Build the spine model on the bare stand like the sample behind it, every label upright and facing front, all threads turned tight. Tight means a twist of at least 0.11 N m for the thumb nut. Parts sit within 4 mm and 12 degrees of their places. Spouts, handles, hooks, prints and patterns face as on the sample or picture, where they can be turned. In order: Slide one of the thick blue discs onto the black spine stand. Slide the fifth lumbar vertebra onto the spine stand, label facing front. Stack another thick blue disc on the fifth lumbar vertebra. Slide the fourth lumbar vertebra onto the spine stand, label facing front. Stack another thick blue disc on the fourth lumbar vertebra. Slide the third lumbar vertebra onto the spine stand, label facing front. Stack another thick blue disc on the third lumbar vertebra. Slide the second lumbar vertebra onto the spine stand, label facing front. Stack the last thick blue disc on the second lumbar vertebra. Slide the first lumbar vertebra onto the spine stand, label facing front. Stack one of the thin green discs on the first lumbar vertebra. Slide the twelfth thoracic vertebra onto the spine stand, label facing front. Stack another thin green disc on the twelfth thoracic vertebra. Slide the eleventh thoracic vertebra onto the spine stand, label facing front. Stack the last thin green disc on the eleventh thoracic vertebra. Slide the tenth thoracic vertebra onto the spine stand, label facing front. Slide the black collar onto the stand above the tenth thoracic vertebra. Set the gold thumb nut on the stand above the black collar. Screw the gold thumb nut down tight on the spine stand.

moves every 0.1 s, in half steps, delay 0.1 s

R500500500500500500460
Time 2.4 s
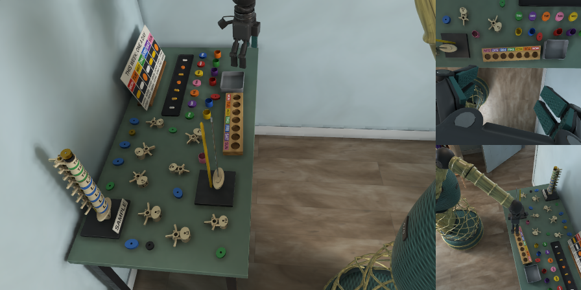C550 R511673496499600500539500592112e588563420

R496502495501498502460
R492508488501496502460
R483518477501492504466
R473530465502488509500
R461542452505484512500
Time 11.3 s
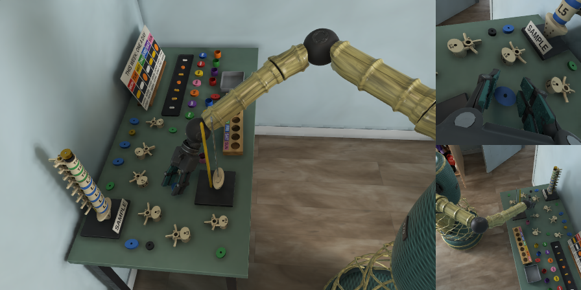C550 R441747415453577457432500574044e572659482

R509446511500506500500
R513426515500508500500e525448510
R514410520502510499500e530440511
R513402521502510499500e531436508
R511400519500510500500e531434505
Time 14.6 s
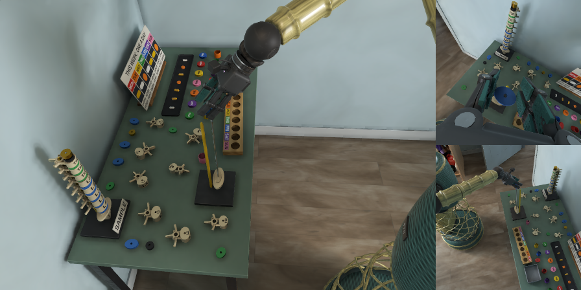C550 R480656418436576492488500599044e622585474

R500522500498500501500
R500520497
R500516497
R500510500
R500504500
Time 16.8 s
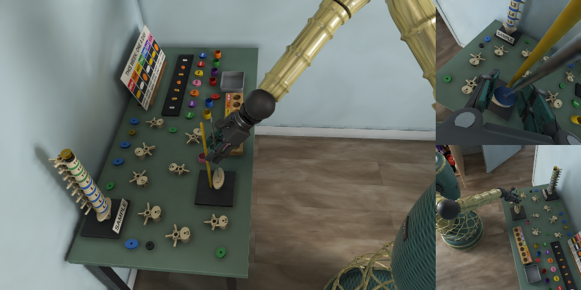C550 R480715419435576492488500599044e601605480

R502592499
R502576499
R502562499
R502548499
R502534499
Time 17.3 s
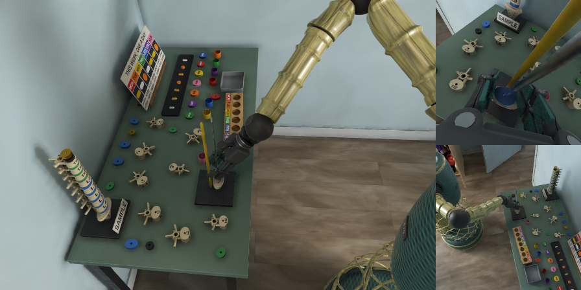C550 R480733419435576492488500599044e594622486

R502520499
R502510499
hold
hold
hold
R502498499500500500519
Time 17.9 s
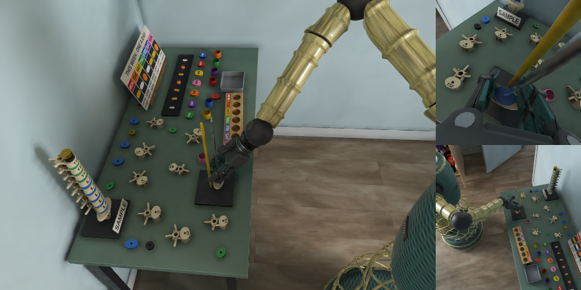C550 R480736419435576492488500599044e593625487

hold
R500498500
hold
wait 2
R504498499
R511498501
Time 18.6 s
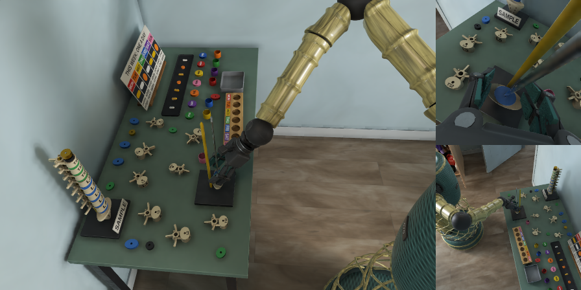C550 R480736419435576492488500599063e594625487

R525494502
R544490505
R559484505500498500500
R569482501
R558478485502494496500
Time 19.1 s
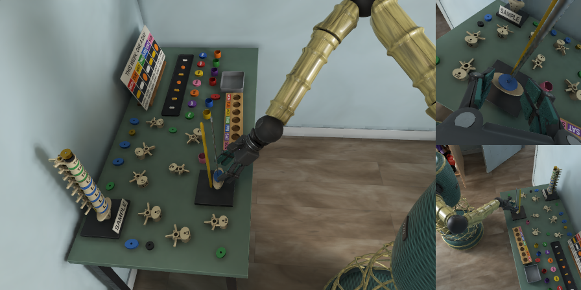C550 R491733420435576491487500599063e605624493

R536474459502488490500e498438473
R504468436502486487500e459418443
R470462425504486486500
R447458429504490486500
R430458439502496487500
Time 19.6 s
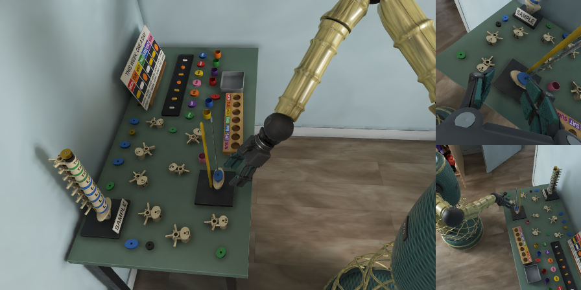C550 R493724406443581487477500597063e595604476

R419462448502500490500
R411464460501504492500e434462417
R407470471500510494500e440490438
R402476481502514496500e440508451
R399486486502516499500
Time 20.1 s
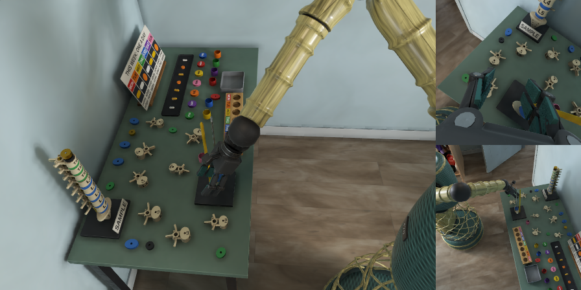C550 R470715394450586490481500598063e576595455

R397494493500520500500
R398506498500522503500e436524450
R399520502501526507500e435528445
R406538507501528510500
R414554507500528513500
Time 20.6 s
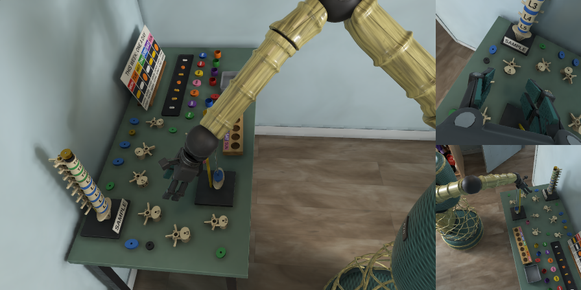C550 R442716393448585501501500600063e558603440

R428568508502526514500e434540432
R444580508503524516500e438548440
R463582506503520513500e448550452
R479576503503516510500e460550468
R490564501502512509500
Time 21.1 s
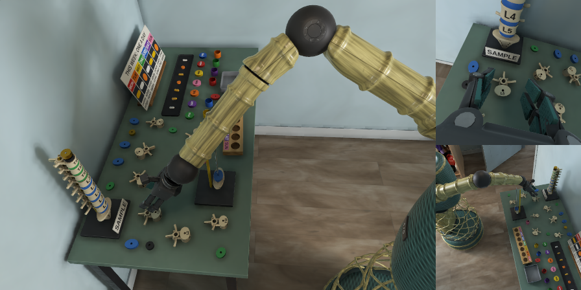C550 R425736394441579514523500597063e543616425

R495548504501506507500
R500532503501504504500
R501518502
R502508499
hold
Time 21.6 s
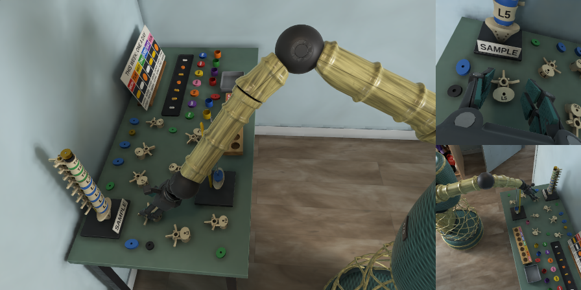C550 R424746394438577518528500596063e540621424

hold
hold
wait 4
R500508500
R497516500
R493528501
